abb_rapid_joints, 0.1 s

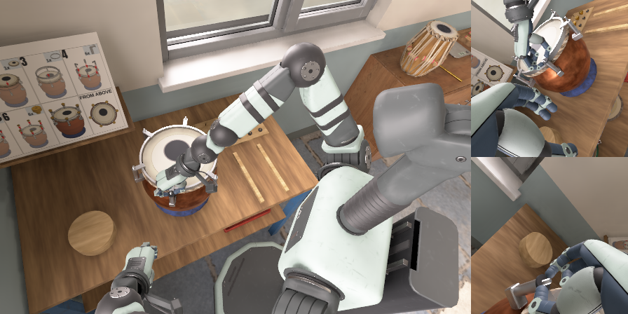R joints 141 2 39 111 13 -1 -24, 473 42 267, 0 0 -100, 73 68 0, 7, tips 15 25 91, 15 52 92, 5 37 54, -8 36 48. L joints 149 73 51 123 57 -29 -88, 397 242 322, -3 -1 -100, -51 86 0, 43, tips 13 -12 105, 20 -67 105, 5 -67 105, -8 -34 55. Torso joints 716. Base. Camera 246 316 1012, 13 -54 -83, -90 -42 13
T_ROB_R: MoveAbsJ [141.0,1.9,39.3,110.6,13.1,-0.6,-24.0], vmax, fine, tool0;
T_ROB_R: g_MoveTo 6.8;
T_ROB_R: Set_thumb [15.1,25.3,90.6];
T_ROB_R: Set_index [15.3,51.8,92.4];
T_ROB_R: Set_middle [5.1,37.5,53.8];
T_ROB_R: Set_ring [-8.1,35.7,48.1];
T_ROB_L: MoveAbsJ [149.0,73.0,51.1,123.3,57.3,-28.8,-87.7], vmax, fine, tool0;
T_ROB_L: g_MoveTo 43.2;
T_ROB_L: Set_thumb [12.9,-11.6,104.7];
T_ROB_L: Set_index [19.8,-67.4,105.1];
T_ROB_L: Set_middle [5.0,-67.4,105.1];
T_ROB_L: Set_ring [-8.3,-33.5,55.1];
Set_torso [716.1];
Set_base [0.0,0.0,0.0];

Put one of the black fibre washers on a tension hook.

T_ROB_R: g_MoveTo 0.0;
T_ROB_R: Set_thumb [15.1,27.3,89.6];
T_ROB_R: Set_index [15.3,49.8,91.3];
T_ROB_R: Set_middle [5.2,37.6,53.8];
T_ROB_R: Set_ring [-8.1,35.8,48.0];
T_ROB_L: g_MoveTo 43.1;
T_ROB_L: Set_thumb [12.8,-11.8,104.6];
T_ROB_L: Set_index [19.8,-67.6,105.1];
T_ROB_L: Set_middle [4.9,-68.0,105.2];
T_ROB_L: Set_ring [-8.3,-33.5,55.2];
